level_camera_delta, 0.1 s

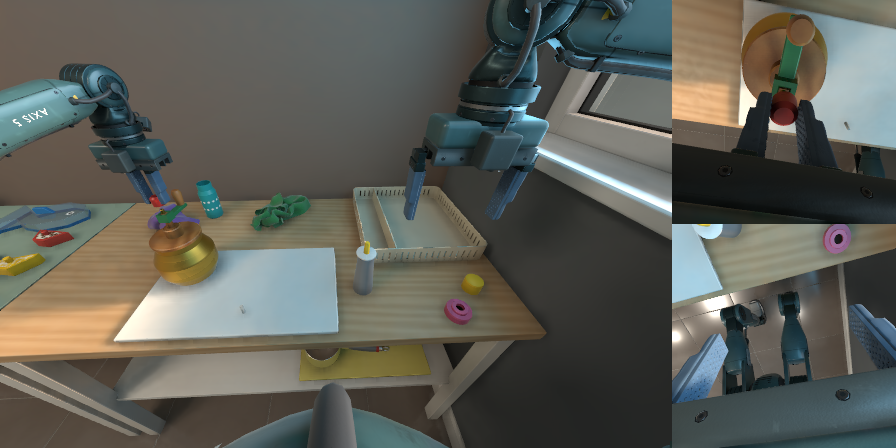R 165 174 266, 0 100 0, 100 0 1, 110. L -395 249 428, -1 100 0, 100 1 -2, 23. Base. Camera 492, 0 60 80, 100 0 0

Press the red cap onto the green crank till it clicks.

R500500500 L501500500500500500477 B500500500
